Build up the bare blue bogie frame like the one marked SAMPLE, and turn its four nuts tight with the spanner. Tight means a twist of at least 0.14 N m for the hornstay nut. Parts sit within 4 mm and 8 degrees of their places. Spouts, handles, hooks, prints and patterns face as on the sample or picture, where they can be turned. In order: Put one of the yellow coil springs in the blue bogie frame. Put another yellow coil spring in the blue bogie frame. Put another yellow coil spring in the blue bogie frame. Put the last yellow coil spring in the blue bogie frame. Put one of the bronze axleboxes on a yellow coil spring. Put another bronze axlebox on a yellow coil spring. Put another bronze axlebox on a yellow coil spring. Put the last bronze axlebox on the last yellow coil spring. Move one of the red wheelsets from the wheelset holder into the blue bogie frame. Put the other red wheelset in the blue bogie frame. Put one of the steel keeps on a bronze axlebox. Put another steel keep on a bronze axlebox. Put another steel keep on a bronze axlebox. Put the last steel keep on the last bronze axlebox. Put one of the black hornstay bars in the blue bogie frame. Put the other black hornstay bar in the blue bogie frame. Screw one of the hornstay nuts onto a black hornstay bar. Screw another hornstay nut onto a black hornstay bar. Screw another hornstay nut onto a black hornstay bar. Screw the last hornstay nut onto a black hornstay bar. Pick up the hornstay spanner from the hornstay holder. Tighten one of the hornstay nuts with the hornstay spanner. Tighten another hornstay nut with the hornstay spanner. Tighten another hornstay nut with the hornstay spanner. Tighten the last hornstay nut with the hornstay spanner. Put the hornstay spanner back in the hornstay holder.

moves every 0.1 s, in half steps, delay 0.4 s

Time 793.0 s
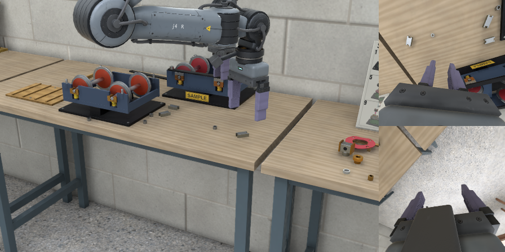C522 R535604529500600500552500415094e459537481 L528615634500600500450500587032e481520681

L538564423500514500500e547530419
L526568440500512500500e533528426
L518566460499510498500e519526439
L509548482501506497500
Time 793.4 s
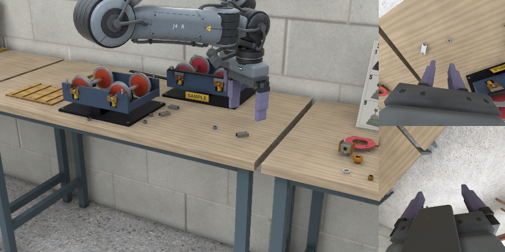C522 R535604529500600500552500415094e459537481 L537625616500600500460500592032e494527665

L503526496
L501512502
L500506500
hold
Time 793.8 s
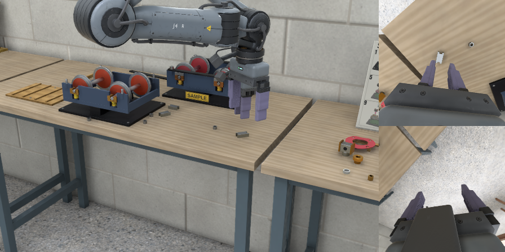C522 R535604528500600500552500415094e459537481 L542640604500600500468500595032e499533651

hold
hold
hold
hold
